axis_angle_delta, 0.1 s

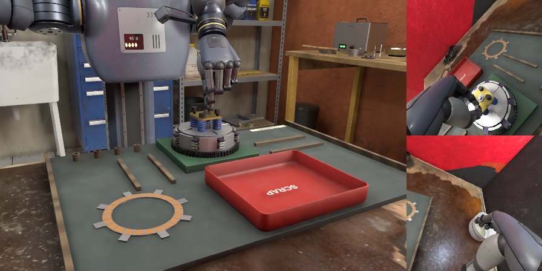R 461 -347 297, 0 0 -100, 92 -39 0, 96, tips 15 -12 123, 21 106 124, 4 106 125, -13 107 122, -28 104 102. L 431 56 112, 0 0 -100, -98 21 0, 0, tips 15 -37 124, 16 -56 125, 7 -45 63, -10 -43 56, -22 -41 51. Camera 1061 -232 268, -87 38 -31, 40 92 2

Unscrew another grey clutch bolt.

right position: 0.0 0.1 0.0
left position: 0.0 0.1 0.0; rotation: 0.08 -0.43 0.90 1.0; thumb: 0.1 -1.5 -0.5; index: 0.2 1.4 -0.5; middle: 0.0 0.1 0.0; ring: 0.0 0.1 0.0; little: 0.1 0.1 0.1
